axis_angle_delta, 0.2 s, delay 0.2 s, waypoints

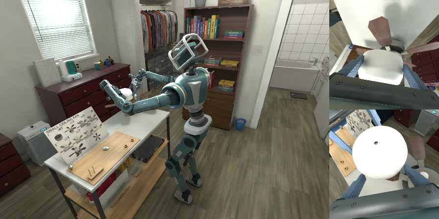R 568 109 282, 28 56 -78, 90 -44 1, 102. L 588 226 282, 7 -63 -77, 99 11 0, 103. Base. Camera -513 1112 906, 50 -71 -49, -83 -56 -4

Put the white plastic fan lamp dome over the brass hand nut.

right position: 5.1 -7.4 0.0; rotation: 0.14 -0.01 0.99 5.0; gripper: 10.1
left position: 4.2 -8.0 0.0; rotation: -0.13 -0.15 0.98 3.9; gripper: 10.1
base: 0.0 0.0 0.0
